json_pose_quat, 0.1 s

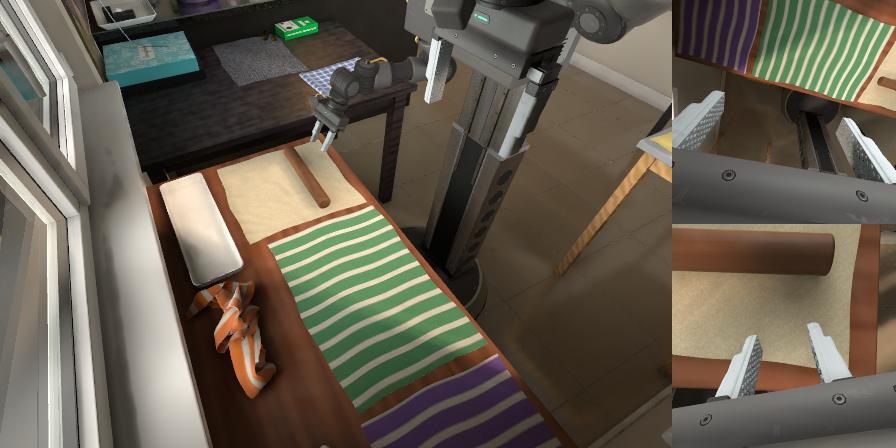R 329 -296 848, 47 -1 -88, 17 -98 11, 46. L 474 364 1368, 0 0 -100, 0 -100 0, 110. Camera 783 602 1606, -32 -57 -76, -86 51 -1
{"right": {"position": [0.329, -0.296, 0.848], "rotation": [0.031, 0.965, 0.098, 0.241], "gripper": 0.046}, "left": {"position": [0.474, 0.364, 1.368], "rotation": [0.000, 1.000, 0.000, 0.000], "gripper": 0.110}}

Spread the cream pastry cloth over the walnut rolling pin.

{"right": {"position": [0.322, -0.302, 0.838], "rotation": [0.022, 0.967, 0.037, 0.250], "gripper": 0.042}}
